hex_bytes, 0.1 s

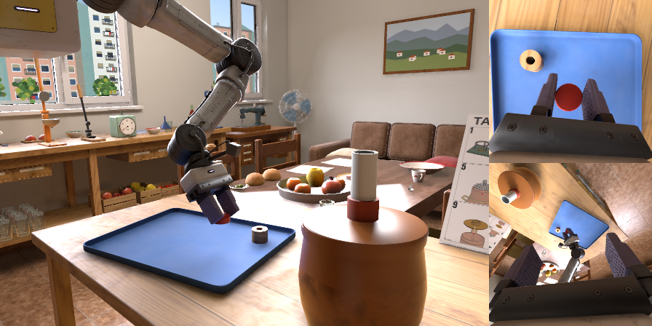R -124 -210 442, 8 99 10, -99 9 -13, 94. L -51 244 747, 47 79 -40, -66 1 -75, 38. Camera 324, 0 18 98, 100 3 0

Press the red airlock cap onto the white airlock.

80080080080080080000095182D7CF7ED80980DB3A
